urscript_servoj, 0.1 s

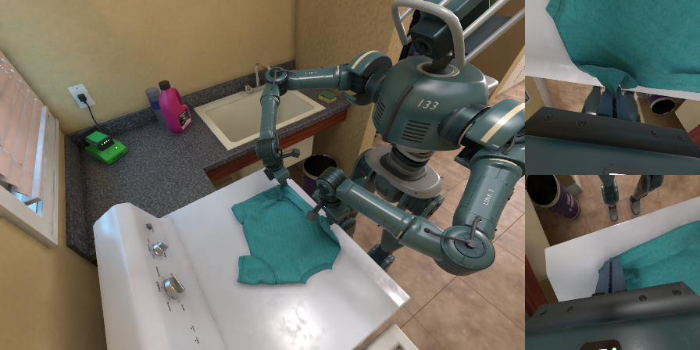R joints 90 37 -107 92 -76 83 -126, 426 -173 984, -30 1 -95, 3 100 0, 2. L joints 73 25 -84 102 -97 94 74, 389 58 994, -15 1 -99, -3 -100 0, 3. Torso joints 503. Base. Camera 761 367 1686, -29 -64 -71, -87 48 -8
servoj([1.5723, 0.6417, -1.8738, 1.6115, -1.3272, 1.4435, -2.1910]) # right
rq_move(250) # right
servoj([1.2764, 0.4363, -1.4684, 1.7759, -1.6919, 1.6457, 1.2977]) # left
rq_move(248) # left
set_torso([0.503])
set_base([0.000, 0.000, 0.0000])

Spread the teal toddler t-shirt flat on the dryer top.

servoj([1.5614, 0.6224, -1.8663, 1.5514, -1.2982, 1.4706, -2.2332]) # right
rq_move(255) # right
servoj([1.2830, 0.4109, -1.4583, 1.6834, -1.6559, 1.6593, 1.2324]) # left
rq_move(243) # left
set_base([0.000, 0.000, -0.0001])
